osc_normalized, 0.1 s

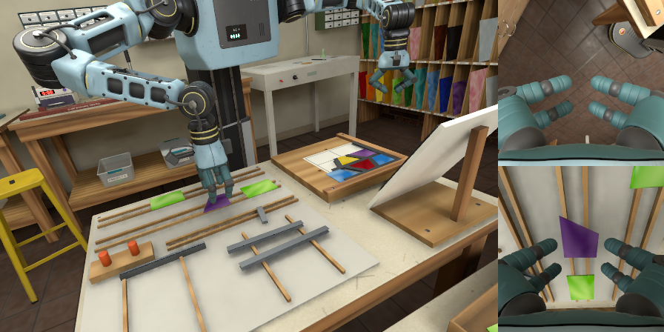R 315 -301 885, 0 0 -100, -96 30 0, 54, tips 19 -35 118, 19 35 118, -19 35 117, -19 -35 117. L 397 331 980, 0 0 -100, -86 -51 0, 20, tips 19 18 109, 19 -18 109, -19 -18 109, -19 18 109. Base. Camera 818 -554 1211, -74 52 -43, 62 77 -13

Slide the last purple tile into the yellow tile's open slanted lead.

[0.003, -0.006, -0.034, 0.000, 0.000, 0.000, 0.04, 0.000, 0.000, 0.000, 0.000, 0.000, 0.000, 0.000, 0.000, 0.000, 0.000, 0.000, 0.000, 0.000, 0.000, 0.000, 0.000, 0.000, 0.000, 0.64, 0.000, 0.000, 0.000, 0.000, 0.000, 0.000, 0.000, 0.000, 0.000, 0.000, 0.000, 0.000, 0.000, 0.000, 0.000]
